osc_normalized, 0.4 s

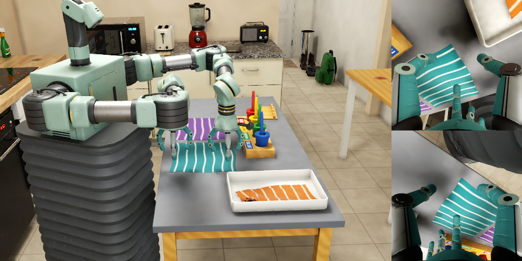R 283 133 95, 0 0 -100, -38 92 0, 88, tips 0 -52 146, 45 26 147, -45 26 146. L 458 202 85, 0 0 -100, 39 -92 0, 87, tips 0 52 147, 45 -26 147, -45 -26 147. Base. Camera 844 -1021 739, -35 84 -41, 93 37 -3

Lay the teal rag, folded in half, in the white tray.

[-0.002, 0.003, -0.002, 0.000, 0.000, 0.000, -0.24, 0.000, 0.000, 0.000, 0.000, 0.000, 0.000, 0.000, 0.000, 0.000, 0.000, 0.007, -0.002, -0.003, -0.001, 0.000, -0.24, 0.000, 0.000, 0.000, 0.000, 0.000, 0.000, 0.000, 0.000, 0.000, -0.289, 0.559, -0.001]
